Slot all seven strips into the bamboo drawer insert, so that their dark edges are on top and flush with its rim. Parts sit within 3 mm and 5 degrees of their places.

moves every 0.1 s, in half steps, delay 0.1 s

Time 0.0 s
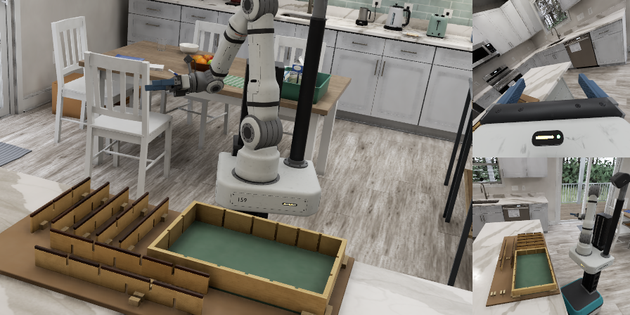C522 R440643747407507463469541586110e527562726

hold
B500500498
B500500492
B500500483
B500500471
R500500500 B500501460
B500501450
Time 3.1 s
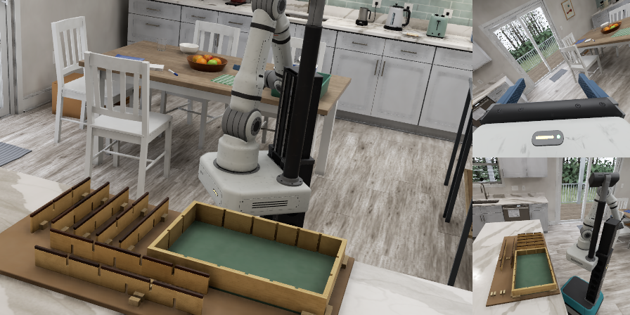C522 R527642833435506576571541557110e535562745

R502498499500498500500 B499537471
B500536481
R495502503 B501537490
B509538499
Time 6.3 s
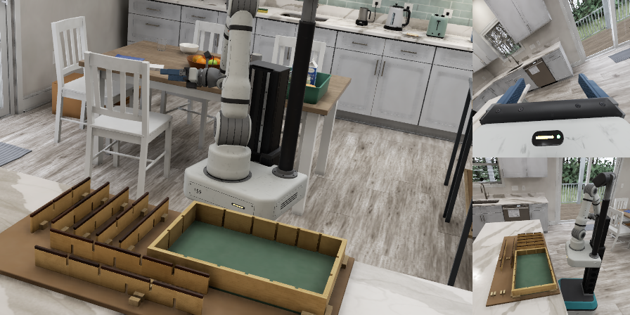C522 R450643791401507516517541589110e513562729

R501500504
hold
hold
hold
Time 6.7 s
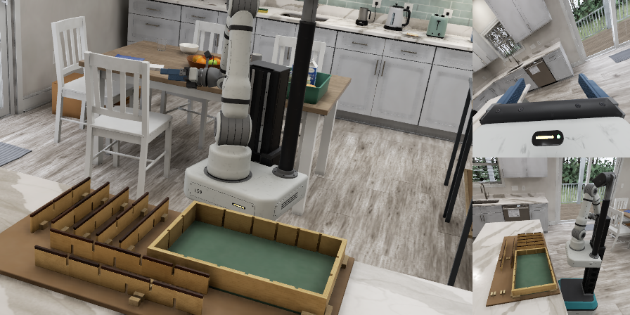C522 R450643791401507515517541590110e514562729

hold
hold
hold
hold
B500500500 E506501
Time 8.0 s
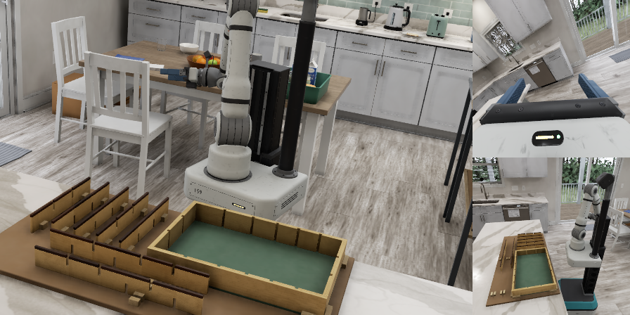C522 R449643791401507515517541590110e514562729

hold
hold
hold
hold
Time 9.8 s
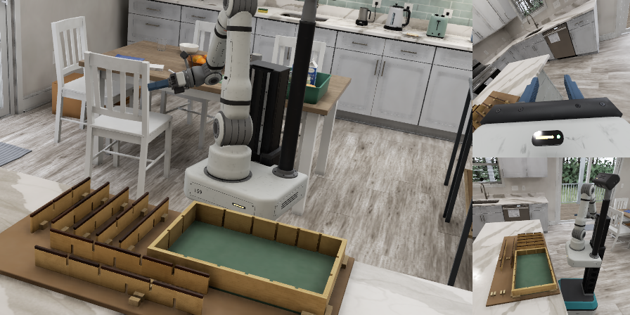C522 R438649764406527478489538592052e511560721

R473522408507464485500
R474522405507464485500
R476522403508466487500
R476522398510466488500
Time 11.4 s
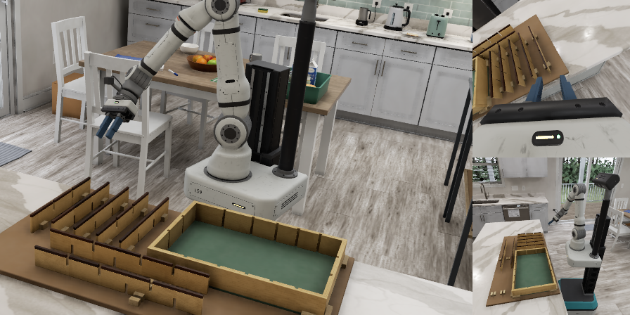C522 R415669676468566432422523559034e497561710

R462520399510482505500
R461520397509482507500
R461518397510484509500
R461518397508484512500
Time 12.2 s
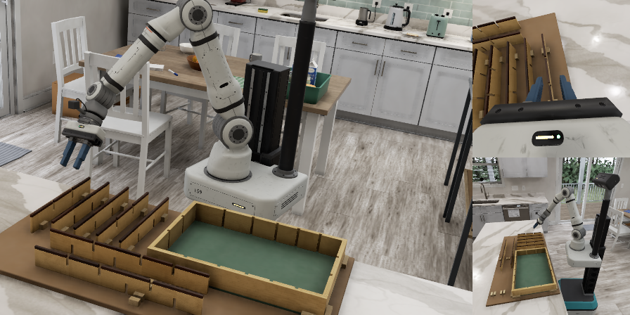C522 R400677633477573435408506539034e476569694

R480512450503492508500
R488512472
R493512488
R497512499
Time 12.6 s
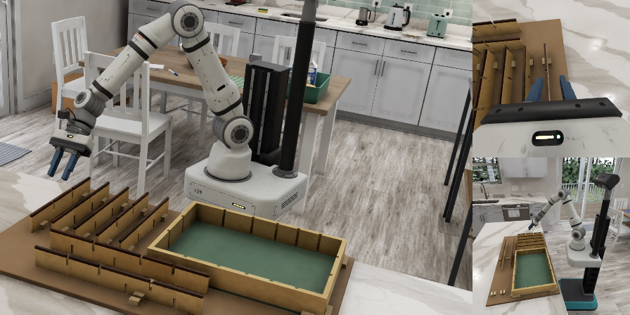C522 R396680622478573436406500533034e471572688

R500508500
R500504500
hold
hold
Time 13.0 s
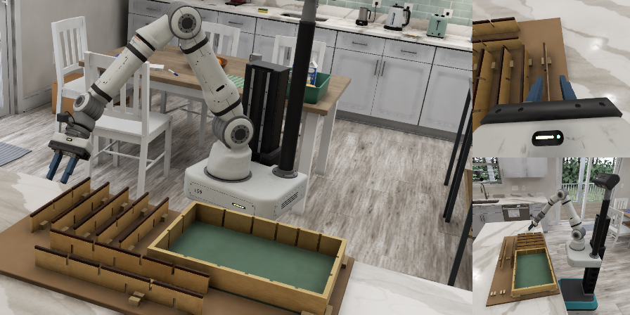C522 R395682621477573436406500533034e470573687

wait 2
R504504494
R509512488
R512528481
R513542478
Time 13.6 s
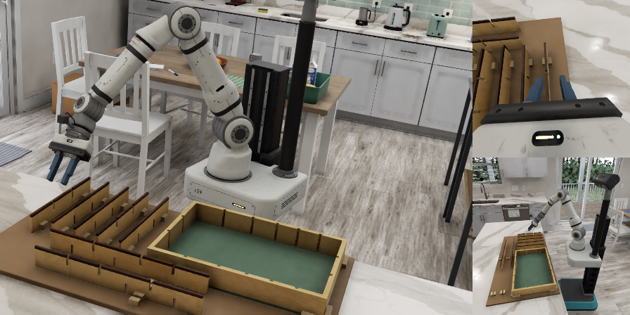C522 R396683620477573435406500534034e469574686

R510552486
R504550494
R500540500
R500526500
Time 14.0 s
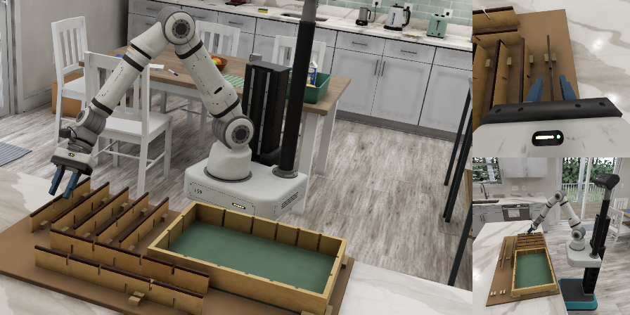C522 R398692617477573436406500534034e465577682

hold
hold
R501500502
R500500500500500500466
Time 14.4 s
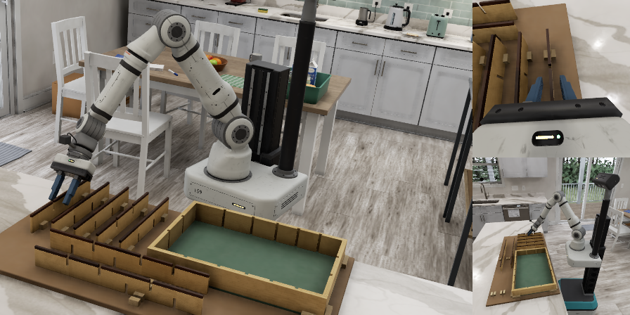C522 R398696617477573436406500534034e463579681

R500500500
hold
hold
hold
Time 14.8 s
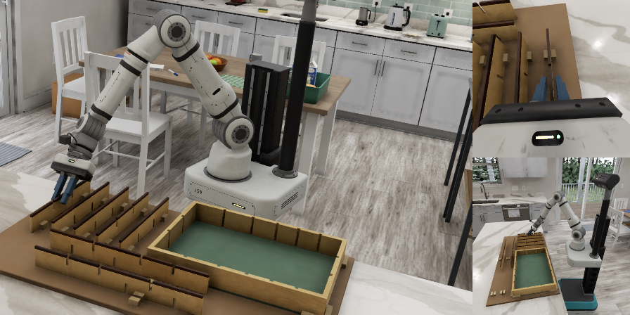C522 R398696617477573436406500534018e463579681

hold
hold
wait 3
R500486500
R500468500
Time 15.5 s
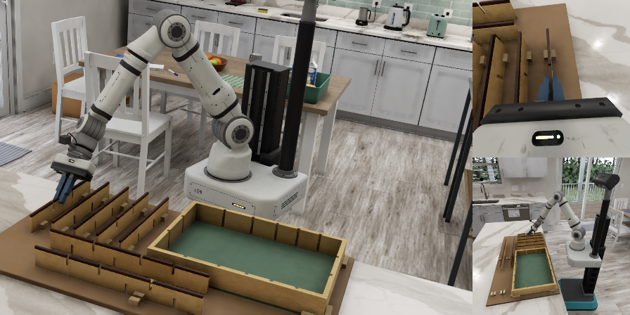C522 R398696617477573436406500534005e463579681

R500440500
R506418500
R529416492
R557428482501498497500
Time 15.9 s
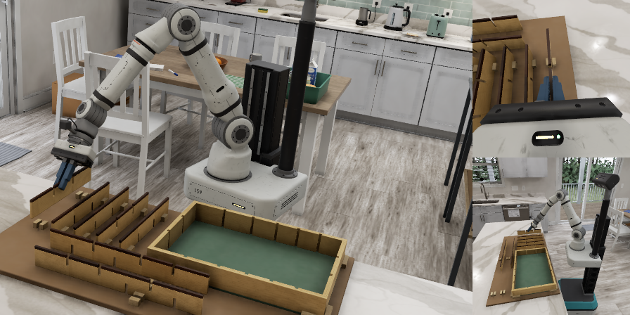C522 R398685617477573436406500534005e469574684

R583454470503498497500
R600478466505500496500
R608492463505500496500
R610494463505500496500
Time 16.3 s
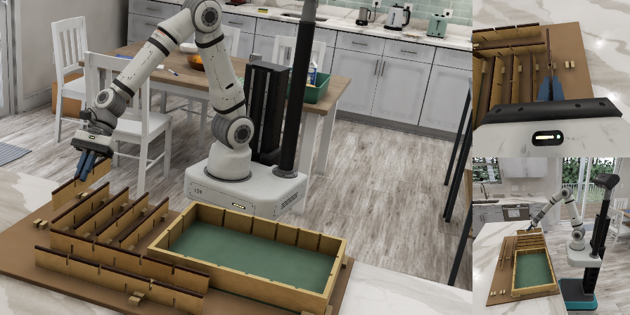C522 R414675612479575437406501533005e484567687

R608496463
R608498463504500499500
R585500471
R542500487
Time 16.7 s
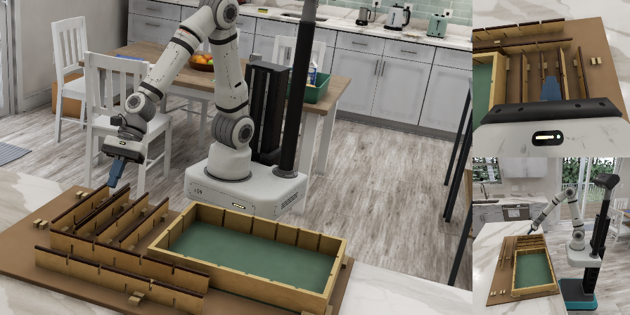C522 R439674603479577440406501534000e496564688

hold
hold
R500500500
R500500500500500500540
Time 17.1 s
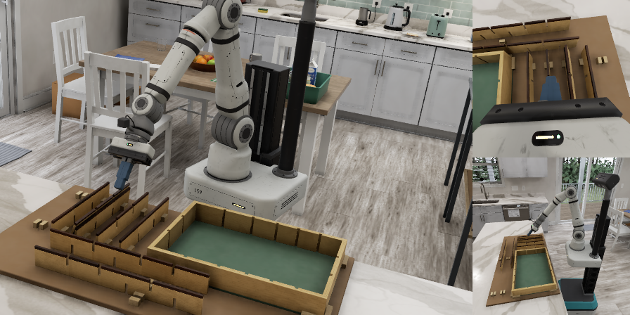C522 R442674602480577440406501534000e498563688

R491498505498500501540
R479494512498500501540
R461490521496500501540
R442486529494498502500
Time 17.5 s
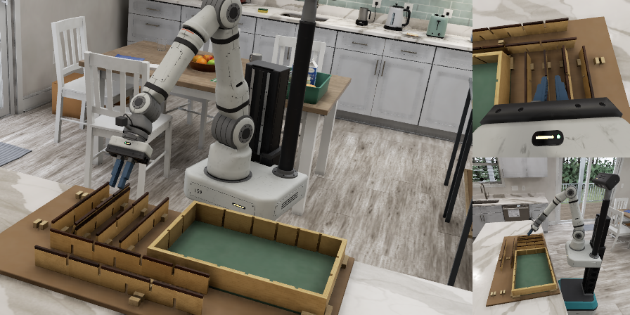C522 R439673604479577439406501534019e498563688

R441492530493498505500
R449498525495500504500
R469508513496500501500
R485514505498500501500
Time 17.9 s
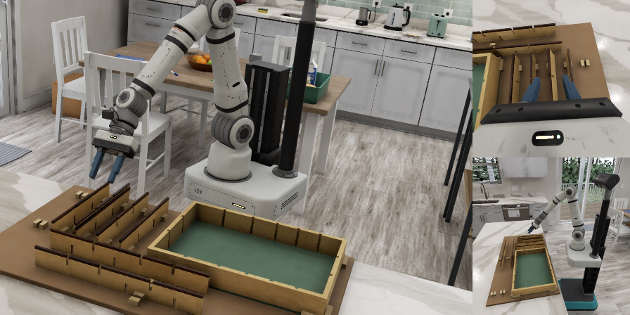C522 R428672609478574436406501533046e494564690

R496514501
R501510502
hold
R500502500
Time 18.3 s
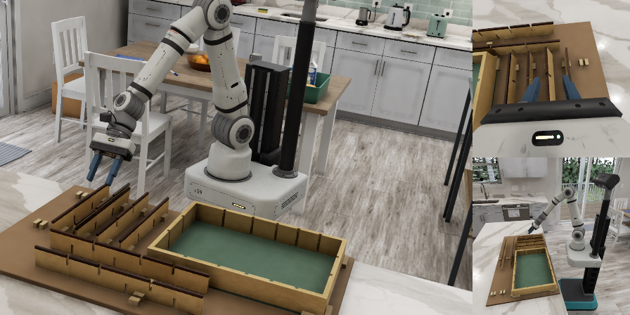C522 R427675610478573435405501533046e491564689

hold
hold
hold
R500506500
R500516500
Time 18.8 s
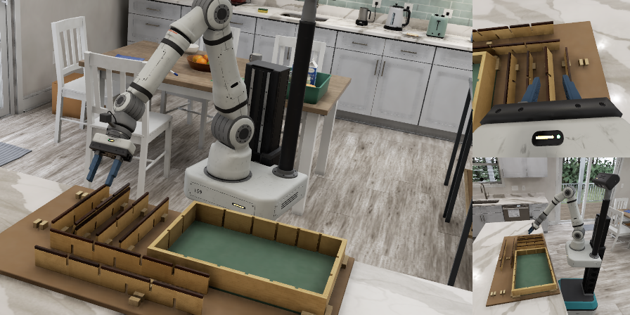C522 R427675610478573435406501533046e491565688

R500532500
R500544500
R500552500
R500552500
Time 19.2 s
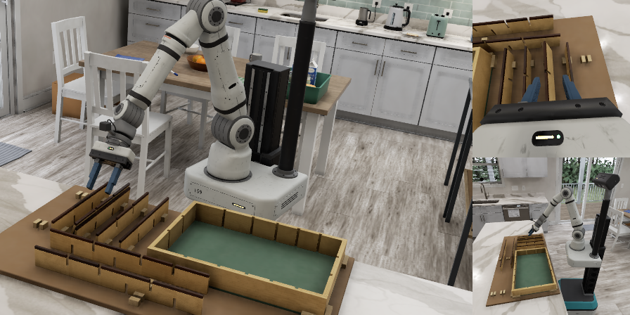C522 R427682610478573435406501533046e487566685

R500540500
R500524500
R501510502
R501504502
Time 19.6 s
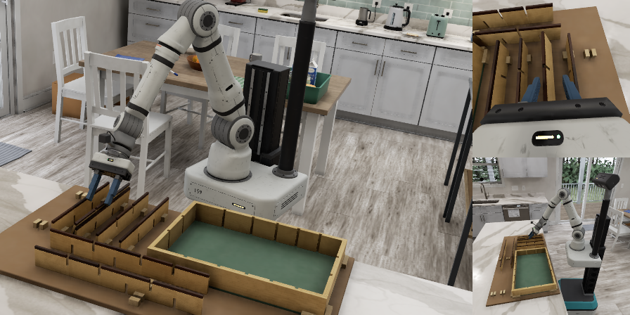C522 R427689610478573435406501533046e482569681

hold
R500500500500502500460
R500500500500502500460
R500498500500500500460
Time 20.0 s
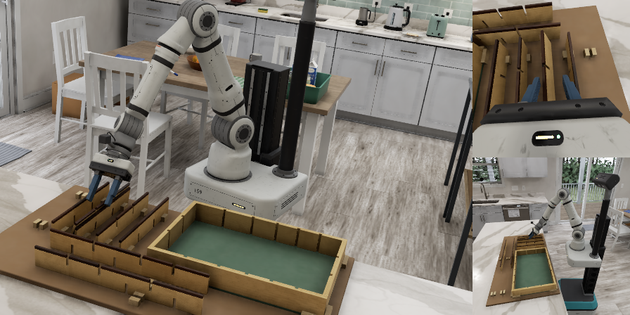C522 R427690610478573436406501534045e482570681

R500498500500500500460
hold
hold
R500500500
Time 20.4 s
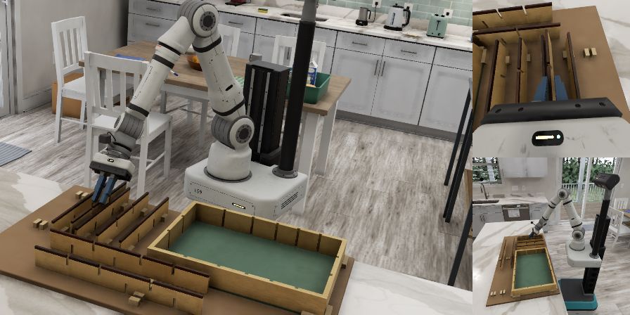C522 R427690610478573436406501534009e482569681

hold
hold
hold
R500488500
R500474500
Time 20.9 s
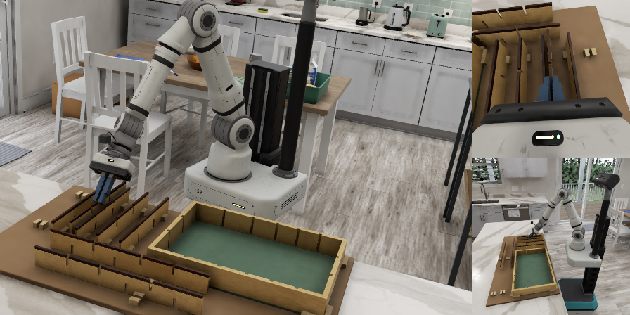C522 R427690610478573436406501534005e482569681

R500450500
R506434498
R531432491
R559442481502498499500
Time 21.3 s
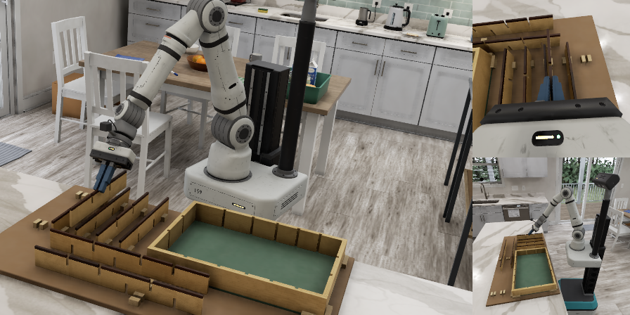C522 R428679609478573436406501534005e488566685

R585460471503498497500
R598478465503498497500
R604490463503500497500
R604496465504500499500
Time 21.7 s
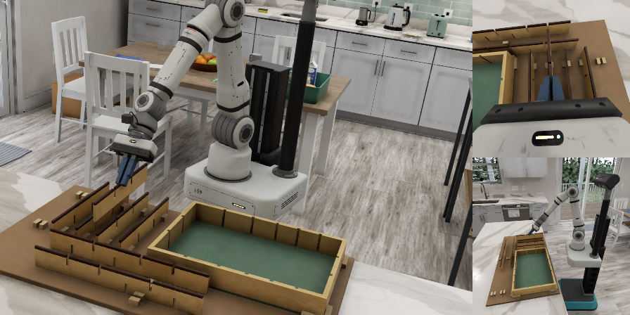C522 R445672603479575437406501533005e500562691

R604496465504500499500
R604498465
R604498465
R604498465
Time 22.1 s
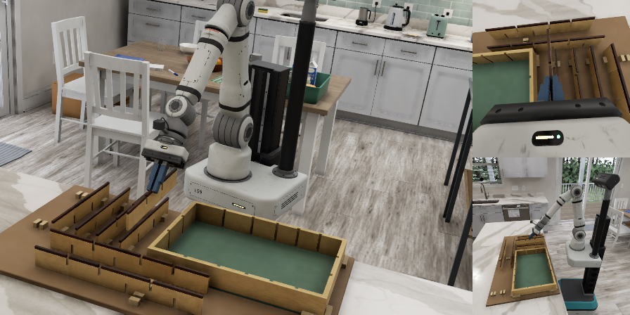C522 R467671596479576439406501534005e508561692

R604498465500498500500
R604500463
R604500463
R604500463498500501500
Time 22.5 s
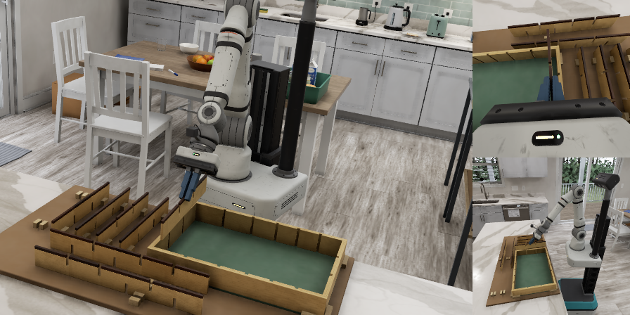C522 R489671588479577439406500533005e513561691

R604498465
R604498463496500501500
R604500463
R604500463496498499500
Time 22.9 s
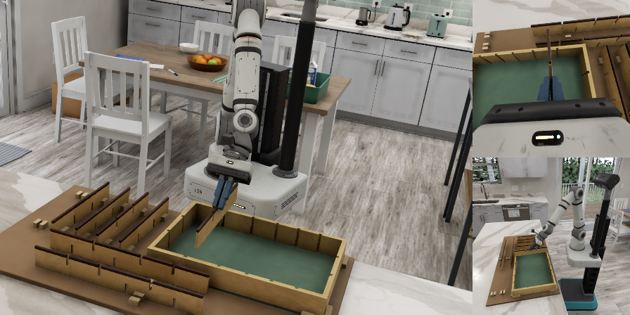C522 R511671581478575438406500534005e517562686

R600502466
R595502468496500499500
R579506472
R560508478
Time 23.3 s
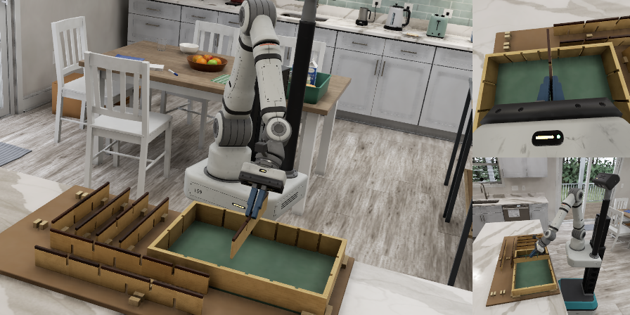C522 R529671574478574437406500533005e524564678

R536512487
R517516494
R506516498
R502512499
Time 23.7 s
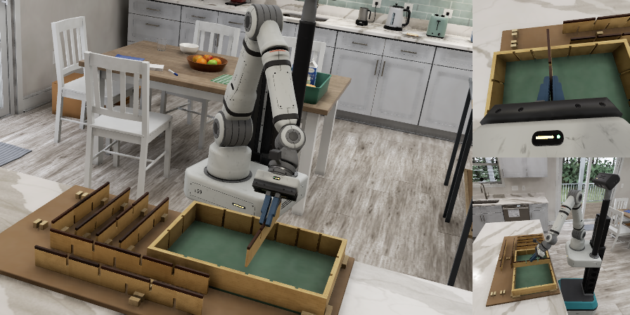C522 R538675571478574436406500533005e528566673

R500508500
R498506501
hold
hold
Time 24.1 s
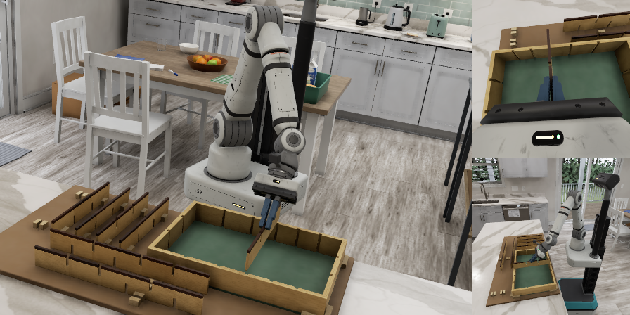C522 R538676571478574436406501533005e529567672

R501500502
hold
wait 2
R503500501
R505502502
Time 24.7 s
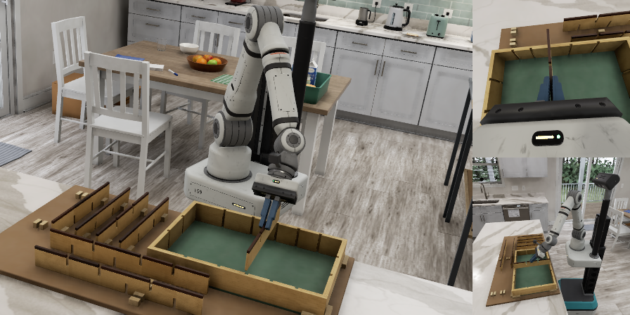C522 R538676571478574436406501533005e529567672

R504504501
R502506499
R500508500
R499512503
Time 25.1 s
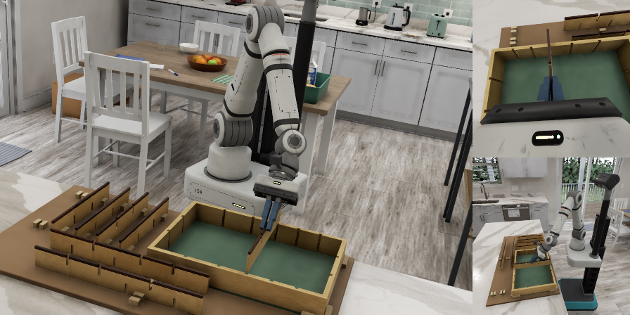C522 R539677571478574436406501533005e529567671

R501514502
R500518500
R500520500
R500524500
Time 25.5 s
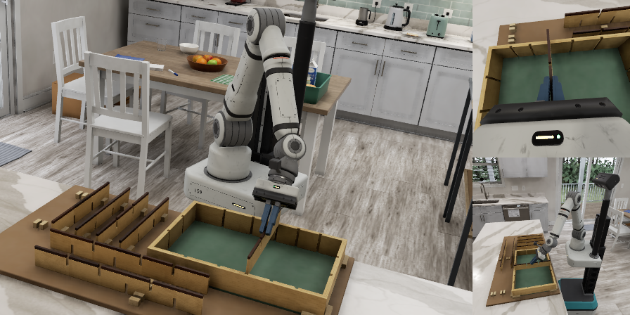C522 R539680571478574436406501533005e530568669

R500528500
R500532500
R500532500
R500530500
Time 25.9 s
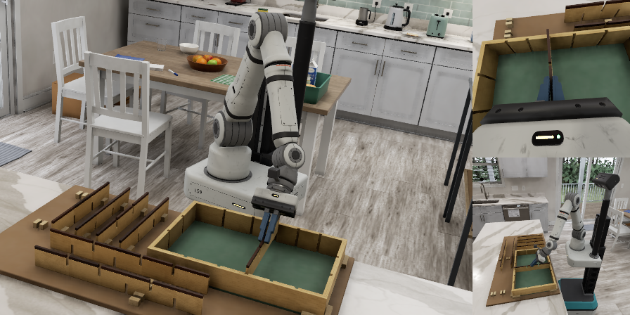C522 R539686571478574436406500533005e532570665

R501524502
R500518500
R500512500
R500508500
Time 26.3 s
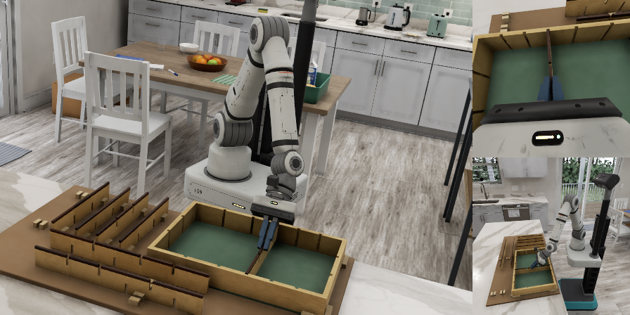C522 R539692571478574436406501533005e533572661

hold
hold
R500502500500500500515
hold
hold
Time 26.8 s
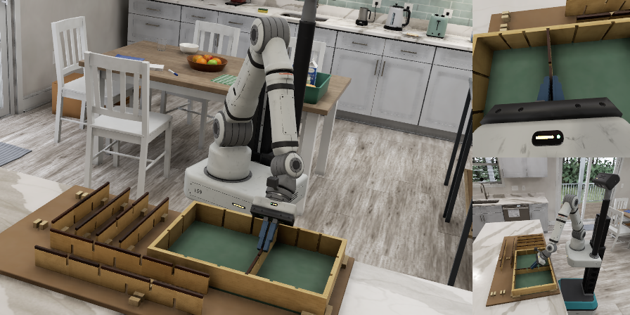C522 R539692571478573436406500533005e533573661

hold
hold
hold
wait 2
R500486500
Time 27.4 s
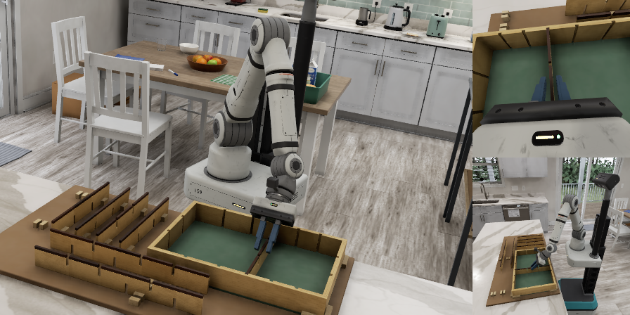C522 R539693571478574436406500533020e533573660

R496472501500500500514
R485450505
R468438512
R440446522504500501500
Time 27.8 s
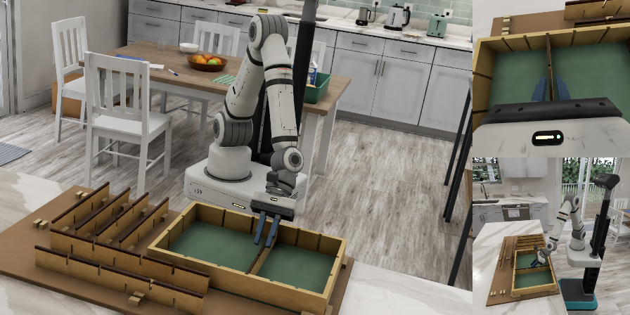C522 R538687572478574436406500533024e531571665

R411468530511502500500
R396486535513502500500
R394492536510500498500
R394494536508500497500
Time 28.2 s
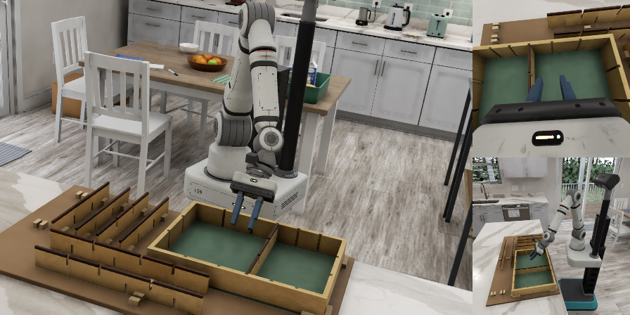C522 R524679576478576439406499534034e523565675

R394496536507500495500
R395498533505498496500
R395498533503498497500
R395498533499500498500
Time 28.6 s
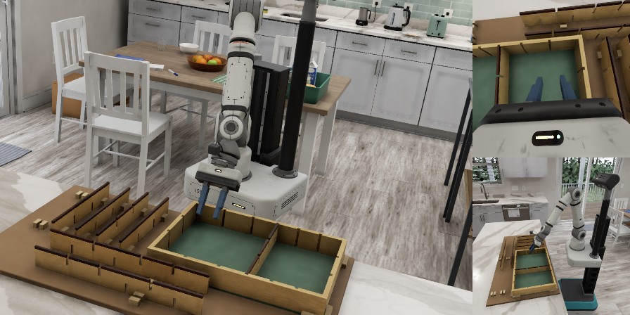C522 R499678584481580444405500533034e515563682

R395498533497500499500
R399500532
R403500531496500499500
R400500530492502503500
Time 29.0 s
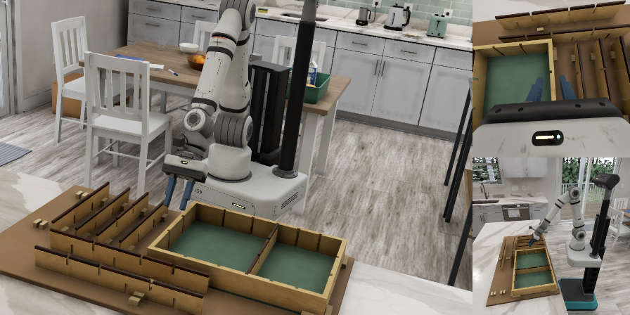C522 R478678591483580443405502532034e508562685

R396498531491502505500
R400498530491502505500
R410500526491500505500
R426502520494502506500
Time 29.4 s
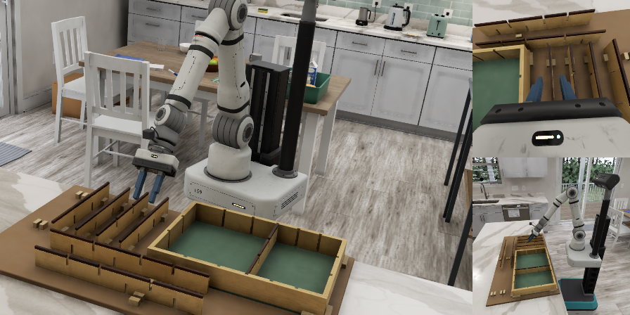C522 R457678598481576438405503532034e502563686

R444504516496502506500
R469506509
R487512505
R496512501
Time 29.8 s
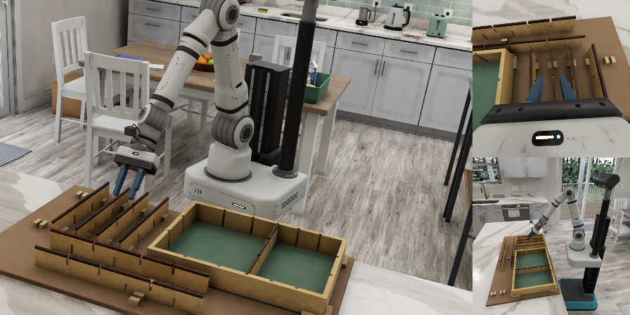C522 R445679601478573436406501533034e496564685

R500510500
hold
hold
hold
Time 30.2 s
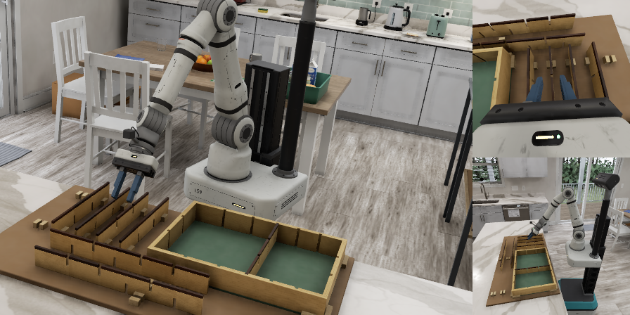C522 R444681601478573436406501533034e495565683

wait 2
R500506500
R501514502
R499532503
R498544501
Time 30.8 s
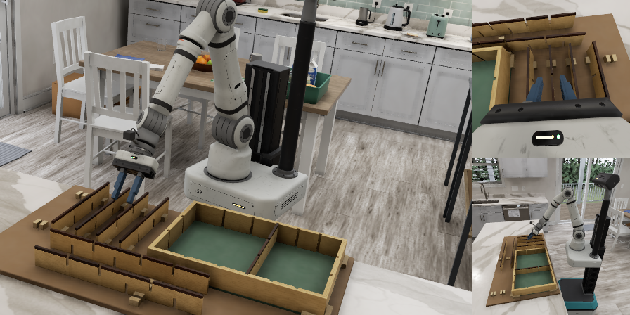C522 R444682601478573436406501533034e494565683

R499552498
R500552500
R501542502
R501526502
